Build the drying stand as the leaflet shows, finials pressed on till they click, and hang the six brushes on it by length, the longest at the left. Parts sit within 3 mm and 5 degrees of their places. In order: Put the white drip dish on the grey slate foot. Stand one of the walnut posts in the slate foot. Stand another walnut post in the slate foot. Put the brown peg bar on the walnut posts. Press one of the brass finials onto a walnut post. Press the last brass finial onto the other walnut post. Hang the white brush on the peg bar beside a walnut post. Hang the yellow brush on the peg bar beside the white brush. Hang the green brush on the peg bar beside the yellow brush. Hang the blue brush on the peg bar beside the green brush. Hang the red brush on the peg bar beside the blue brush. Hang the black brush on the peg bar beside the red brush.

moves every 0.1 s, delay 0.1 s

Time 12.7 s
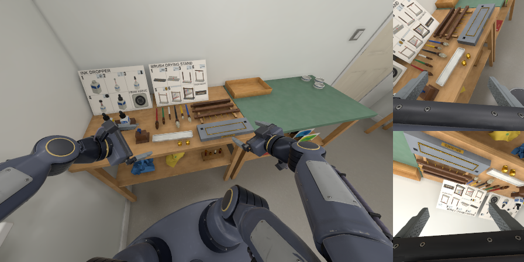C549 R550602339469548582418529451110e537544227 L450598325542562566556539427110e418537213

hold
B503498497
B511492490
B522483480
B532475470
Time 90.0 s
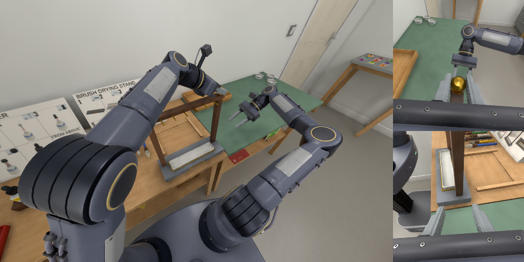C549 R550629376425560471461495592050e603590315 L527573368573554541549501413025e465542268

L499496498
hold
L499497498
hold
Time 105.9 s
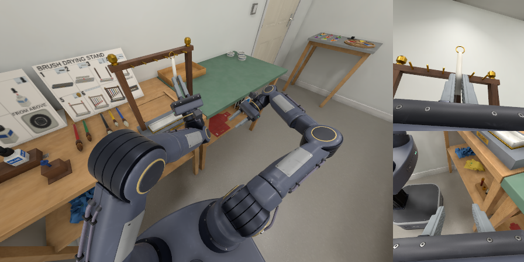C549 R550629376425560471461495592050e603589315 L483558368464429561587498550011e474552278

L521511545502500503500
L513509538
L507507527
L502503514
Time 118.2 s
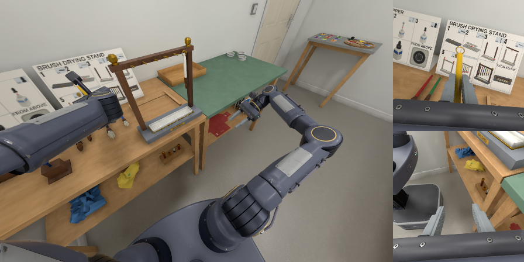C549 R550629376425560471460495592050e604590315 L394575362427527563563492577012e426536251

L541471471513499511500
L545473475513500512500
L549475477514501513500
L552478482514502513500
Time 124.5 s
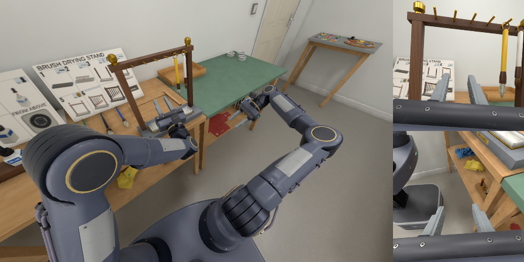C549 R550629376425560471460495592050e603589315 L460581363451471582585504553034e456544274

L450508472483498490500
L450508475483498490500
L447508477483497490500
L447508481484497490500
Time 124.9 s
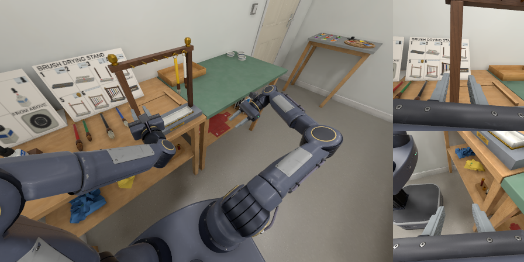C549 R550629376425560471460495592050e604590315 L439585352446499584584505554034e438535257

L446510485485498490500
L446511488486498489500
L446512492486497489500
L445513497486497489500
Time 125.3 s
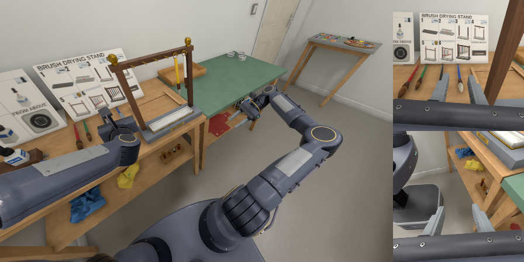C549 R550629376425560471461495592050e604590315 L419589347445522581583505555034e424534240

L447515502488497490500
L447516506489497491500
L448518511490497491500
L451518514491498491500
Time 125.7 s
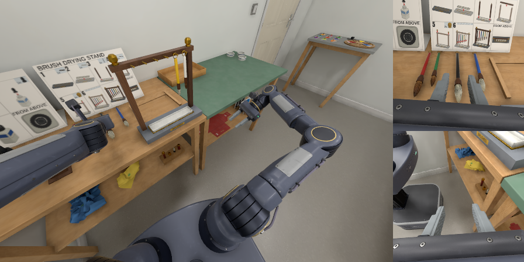C549 R550629376425560471461495592050e604590315 L394597349447546571581503558034e420535236

L452520516492498492500
L453521518493498493500
L454523521494498494500
L456523522495498495500
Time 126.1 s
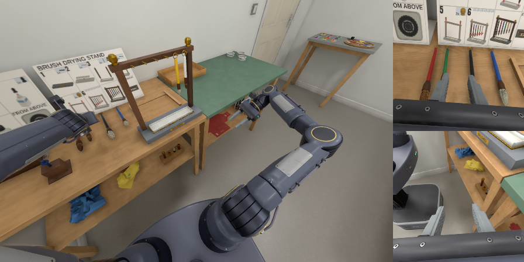C549 R550629376425560471461495592050e604590315 L376604356451559564580501560034e416538248

L457523521496499496500
L459523520496499497500
L468520516497499498500
L479514511
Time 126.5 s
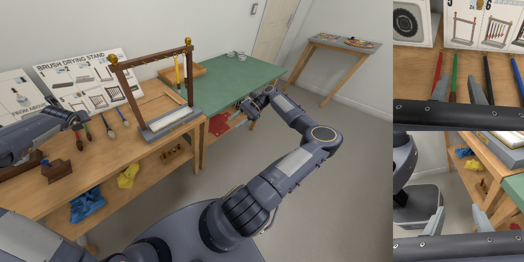C549 R550629376425560471461495592050e604590315 L358614365453566559578500562034e407546261

L489506505499500499500
hold
hold
L501500499
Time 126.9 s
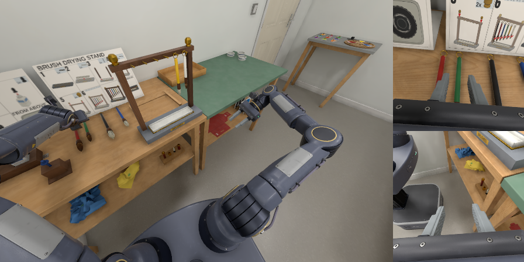C549 R550629376425560471461495592050e604589315 L352618369454568557578500562034e402551265

L500501499
L498509502
L496517505501499500500
L494521506
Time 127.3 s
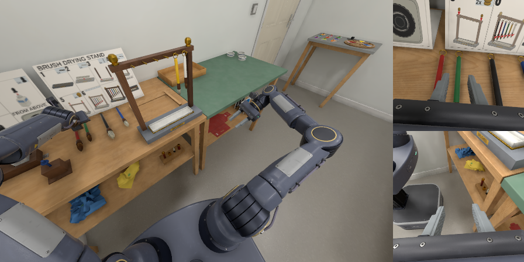C549 R550629376425560471461495592050e604590315 L352621370454568557578500563034e402552266

L494520506
L494518505
L496515504
L497509502
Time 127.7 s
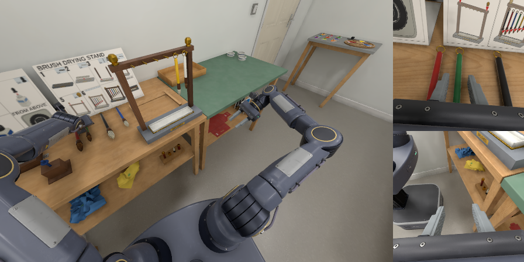C549 R550629376425560471461495592050e604590315 L350629372454568557578500563034e401556271

hold
hold
L500499498500500500467
L500500499
hold
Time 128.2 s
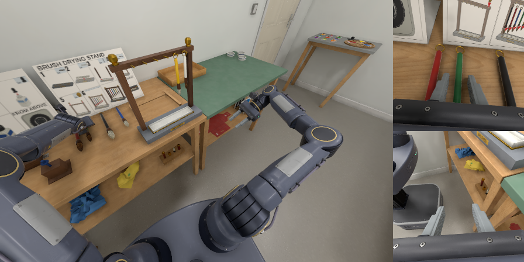C549 R550629376425560471461495592050e604590315 L349630373454568557578500563034e401557273

hold
hold
hold
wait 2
L500488498501500501500
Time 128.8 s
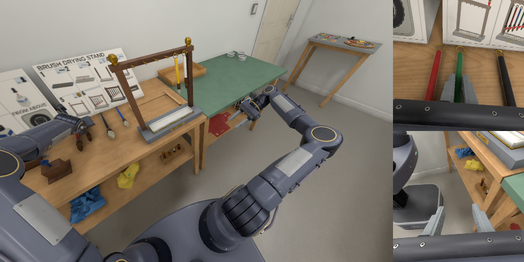C549 R550629376425560471461495592050e604590315 L349631373454568557578500563012e401557273

L501474497
L505459493503498503500e514482488
L510451489506495505500
L518449484507493506500
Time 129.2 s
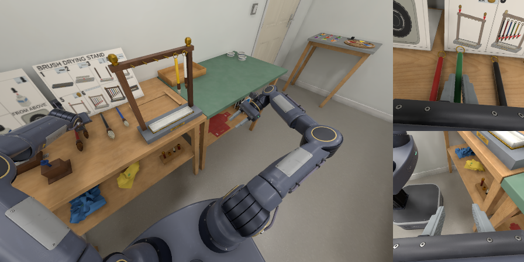C549 R551629376425560471461495592050e604590315 L350621372451565558577500564012e404553269

L522451479507491506500
L526455477507491506500
L530457476508491507500
L534460476508491507500
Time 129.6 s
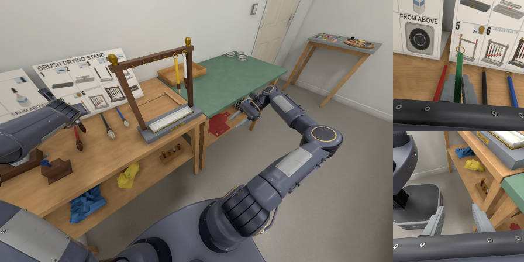C549 R550629376425560471460495592050e604590315 L359601364440554558569499572012e417541260

L537462476508492507500
L539464477509493508500
L540467478509494509500
L543469480510495509500
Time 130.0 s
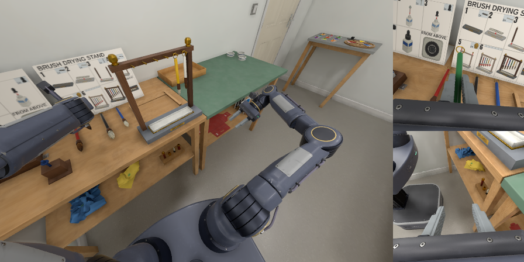C549 R550629376425560471460495592050e604590315 L374585355428540557561497579012e425535248

L545470481510496509500
L548471482510498510500
L549474485510499510500
L551476487512500511500
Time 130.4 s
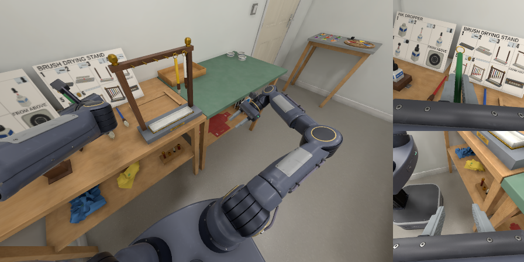C549 R550629376425560471460495592050e604590315 L393572347421522558558493581012e428533240

L553478489512501511500
L555479491512502512500
L556481494512503513500
L556484498512504513500
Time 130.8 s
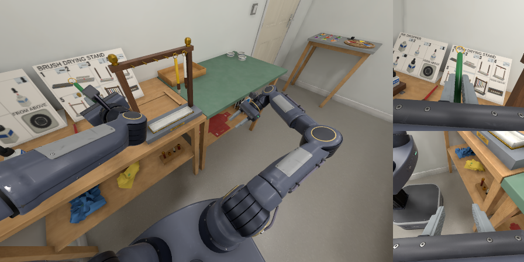C549 R550629376425560471461495592050e604590315 L415563342421499561561489579012e433532240

L556487501512506514500
L555489504512507514500
L553492507512507514500e537506521
L550494511512507514500
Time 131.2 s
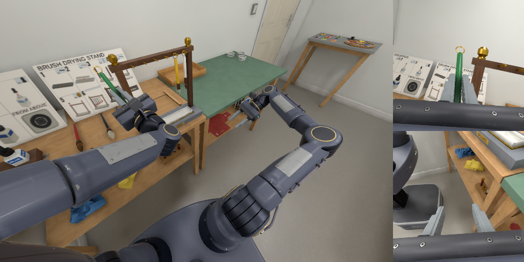C549 R550629376425560471461495592050e604590315 L439557343429473565569488571012e445533248

L549497515512508514500
L545500520511509514500
L543503525511509514500
L539507532511508513500
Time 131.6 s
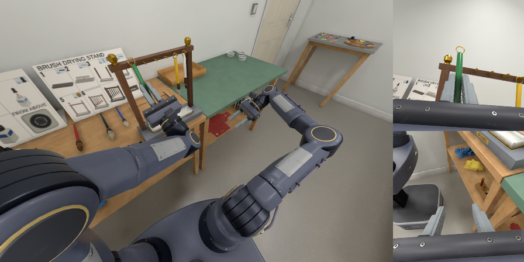C549 R550629376425560471461495592050e603589315 L460556349444449565579492561012e460537258

L534511539511508513500e535532541
L524513542509506511500
L516514542508505509500
L508512535505503506500
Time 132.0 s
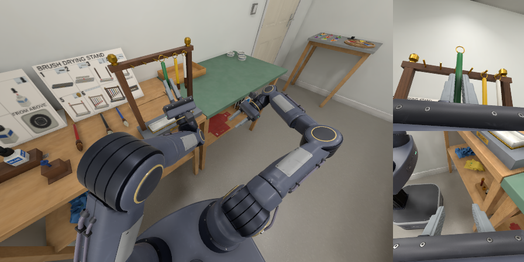C549 R550629376425560471461495592050e603589315 L475560365462431561586498552012e474550274

L502509525503501503500
L499503511501500501500
hold
L498498499
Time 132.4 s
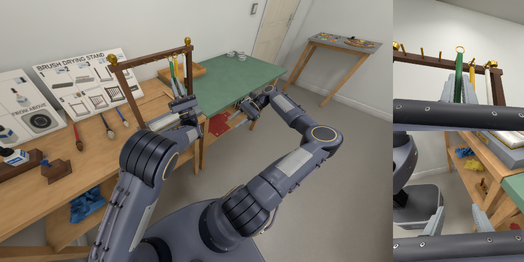C549 R550629376425560471461495592050e603589315 L477564377467425558587500549012e477559284

hold
L499499499
hold
L497500501
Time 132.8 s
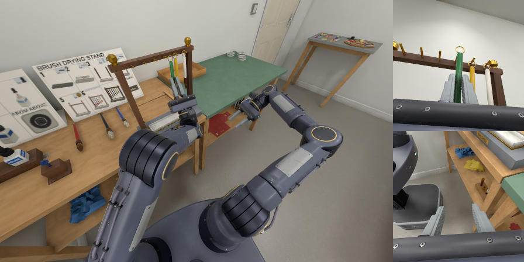C549 R550629376425560471461495592050e603589315 L477564377467425558587500549012e476559284

L493500505
L490501508500499500500
L490502509
L490502509
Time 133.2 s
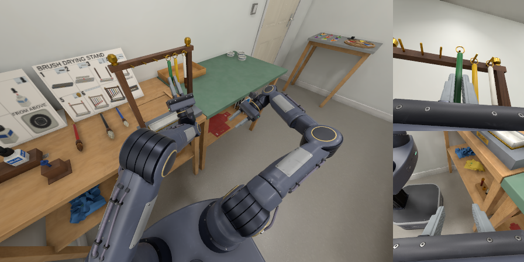C549 R550629376425560471461495592050e603589315 L474565380467425558587500550012e476560286

L491501509
L493502506
L497503502
L499503499
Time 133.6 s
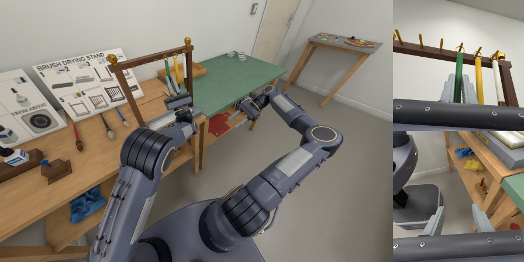C549 R550629376425560471461495592050e604589315 L471566383467425558587500550012e474562289

hold
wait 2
L499500499500500500516
hold
hold
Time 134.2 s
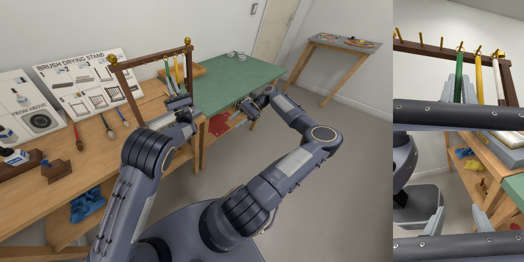C549 R550629376425560471461495592050e603589315 L471566384467425558587500550012e474563289

hold
hold
hold
L500498498
hold
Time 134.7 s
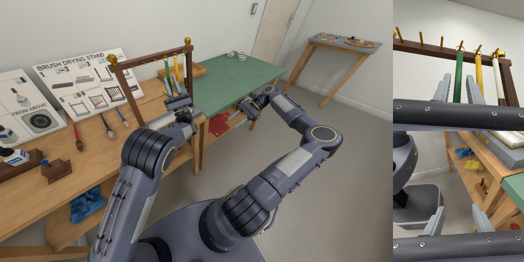C549 R550629376425560471461495592050e603589315 L471567384467425558587500550028e474563289

hold
hold
L503507492e507503499
L506515485500500499505
L504519478496499498500
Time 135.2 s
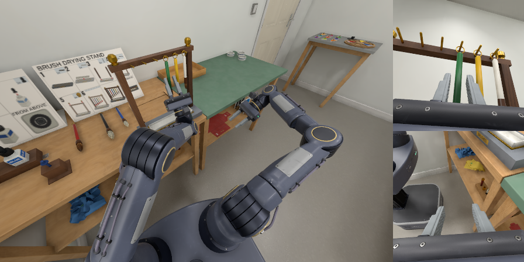C549 R550629376425560471461495592050e604589315 L472568383467425558587500550028e475563289

L499517473492499496500
L491512468488499494500
L483507467485498493500
L475504467483498493500
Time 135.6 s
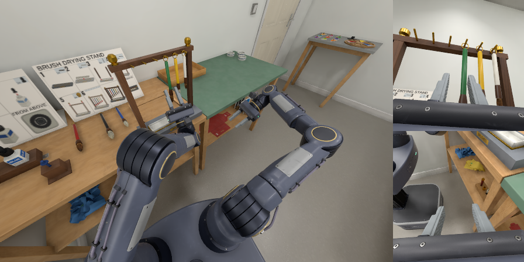C549 R550629376425560471460495592050e603589315 L472575372463434565586501551033e475557283

L472503470482498492500e474466465
L470502473483498492500
L468502475483498492500
L465504479483498491500
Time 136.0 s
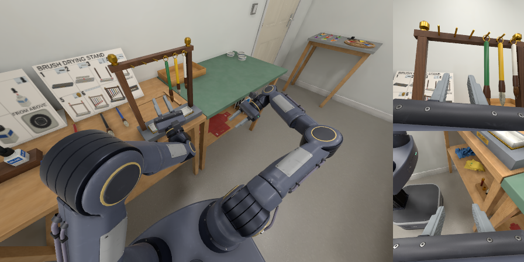C549 R550629376425560471460495592050e603589315 L461577360455457578585506552033e463543269

L464504481483498491500
L461505483483497491500
L459507486483497491500
L459509490484498490500
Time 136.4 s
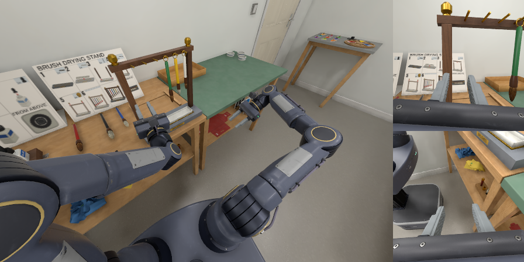C549 R550629376425560471460495592050e604590315 L446579352449484584584508553033e446534254

L456510493484498489500
L453511497484497489500
L453513501485497489500
L453516506486497489500
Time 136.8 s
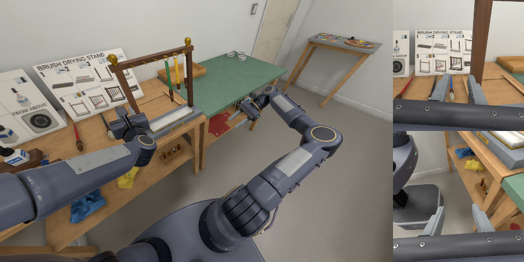C549 R550629376425560471461495592050e604590315 L427584350445512583584508554033e432533242

L450519511485497489500
L452521517486497489500
L455522522488497489500
L459523527490496490500e502506533
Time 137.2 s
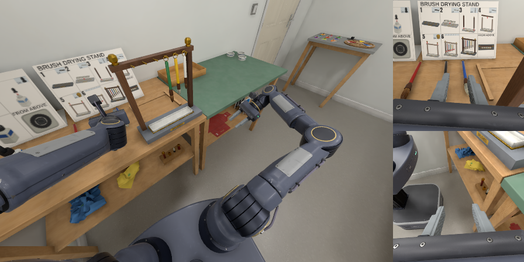C549 R550629376425560471461495592050e604590315 L407592355446537575583507556033e427534242

L464524531491497491500
L469525535492497491500
L473525538493497492500
L479526542494497493500
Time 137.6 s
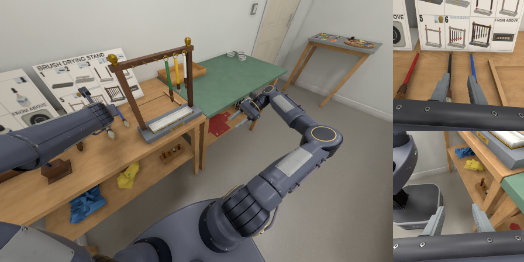C549 R550629376425560471461495592050e604590315 L391602368449554566580503559033e426538258

L485526544495497493500
L493526546495498494500
L500522543496499496500
L504518535497499497500
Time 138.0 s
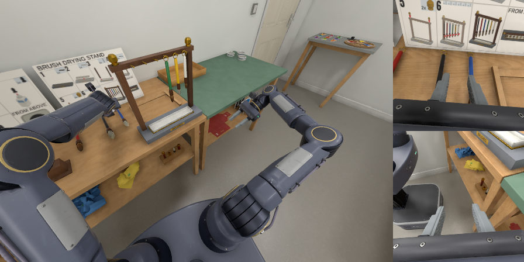C549 R550629376425560471461495592050e604589315 L385612387452565560578500562033e421550278

L506512524498499498500
L504505511
hold
hold
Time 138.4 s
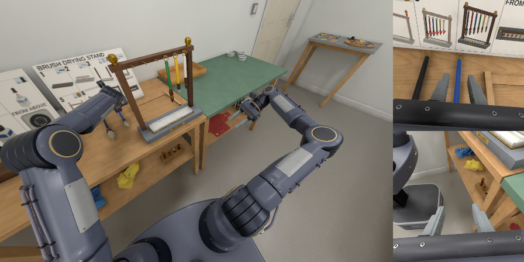C549 R550629376425560471461495592050e604589315 L387618399454568557578500563033e421560289

hold
L499508500500501500500
L497517502
L495522503
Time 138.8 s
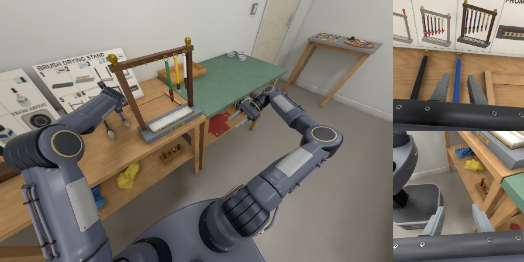C549 R550629376425560471461495592050e604589315 L386620399454568557578500562033e420560289

L495521505
L495518505
L496515503
L497508501
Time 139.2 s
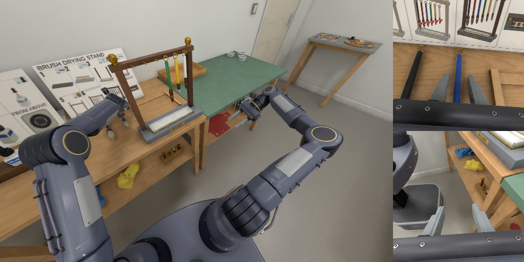C549 R550629376425560471461495592050e604589315 L384629401454568557578501562033e420565293

hold
hold
L500499499500501500467
hold
L499500499
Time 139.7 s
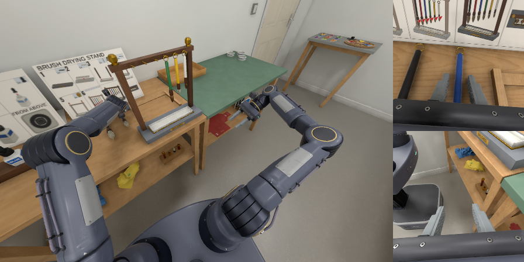C549 R550629376425560471461495592050e604589315 L384631402454568557578501562033e419566294

hold
hold
hold
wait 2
L500489498500500499500
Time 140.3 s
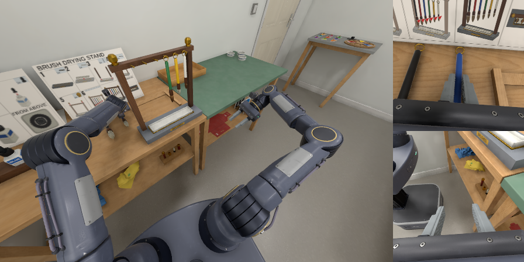C549 R550629376425560471461495592050e604589315 L384631402455568557579501562012e419566294

L500478495499499497500
L497467483499496496500e498483485
L496463470501494495500e500473475
L498459461504492496500e504465466
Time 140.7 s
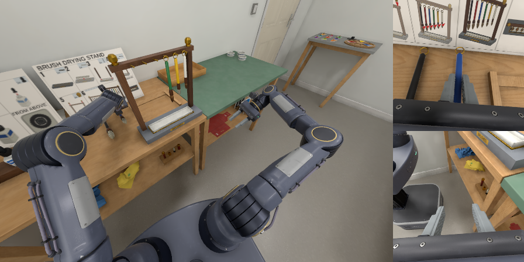C549 R550629376425560471461495592050e604589315 L384623399456570556577498564012e418563291

L500461458507491499500
L503460456509490501500
L506461455510490503500
L510462457511490505500
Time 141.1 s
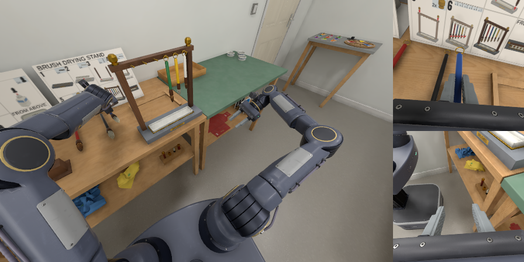C549 R550629376425560471460495592050e604589315 L384606383450566557569490572012e421547274

L514462458512491507500
L519463460513492509500
L523463461514492510500
L528464464514493512500
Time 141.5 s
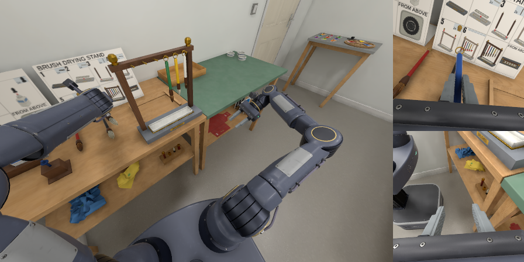C549 R550629376425560471460495592050e604590315 L390591365438550560561483578012e429536255

L532464467513494513500
L536466472513495514500
L538468476513495516500
L541471481512496516500
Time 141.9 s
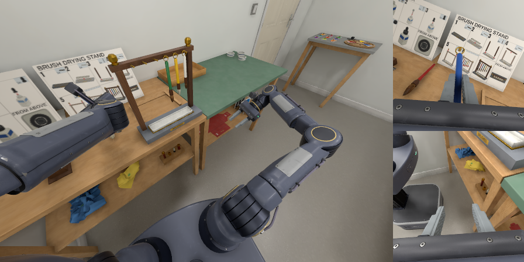C549 R550629376425560471460495592050e604590315 L403576351426526562557478579012e433533243

L545473484512497517500
L547476488511498518500
L547479493510498518500
L548481497510499518500
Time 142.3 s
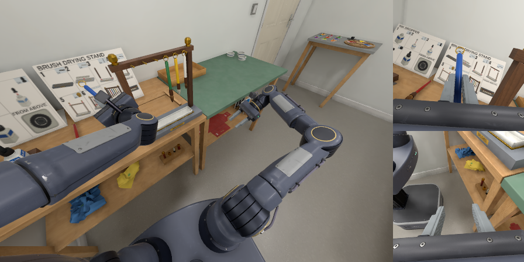C549 R550629376425560471461495592050e604590315 L418566345421501561559478578012e440532244

L550483500510500519500e541506520
L549486504509500519500e543509521
L547489509508500518500e543513523
L545493514508500518500
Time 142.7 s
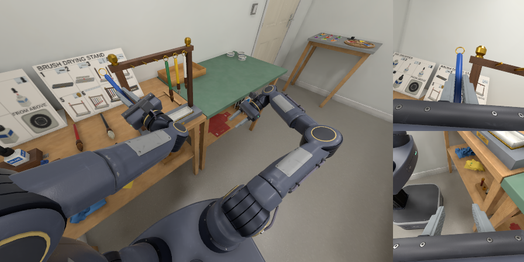C549 R550629376425560471461495592050e604590315 L441558345424469558564485575012e456535252

L544496518508500518500
L541500523508501518500
L537504529507501518500
L528509535507500517500
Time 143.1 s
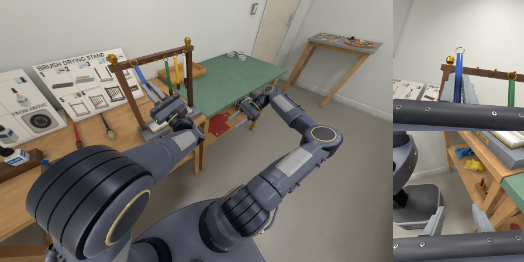C549 R550629376425560471461495592050e603589315 L460557353436444552567493574012e473543264

L519513538507500515500
L507513531506500510500
L500510520504500506500
L498505510
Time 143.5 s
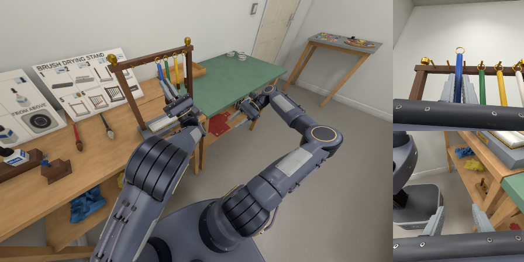C549 R550629376425560471461495592050e603589315 L469561366448428546567499574012e483558279

hold
hold
hold
L494500503
